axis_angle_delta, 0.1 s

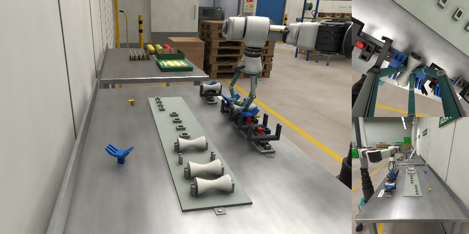R 354 -322 83, -6 -14 -99, -38 -91 15, 15, tips 0 -20 199, 7 9 197, -6 9 197. Base. Camera 1128 384 438, -52 -77 -37, -84 55 2

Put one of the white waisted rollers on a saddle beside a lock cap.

position: 0.0 -0.1 0.0; rotation: -0.58 0.36 0.73 0.7; gripper: 0.1; thumb: 0.0 0.3 -0.2; index: 0.5 -0.2 0.1; middle: -0.6 -0.2 0.1
